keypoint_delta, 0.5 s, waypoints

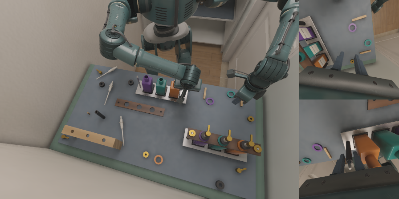R 119 670 342, 6 97 25, -97 0 23, 26. L 320 603 251, 0 100 0, 70 0 72, 32. Base. Camera 783, -8 91 40, 100 9 0

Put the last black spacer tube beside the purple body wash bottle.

R500476500 B500500500
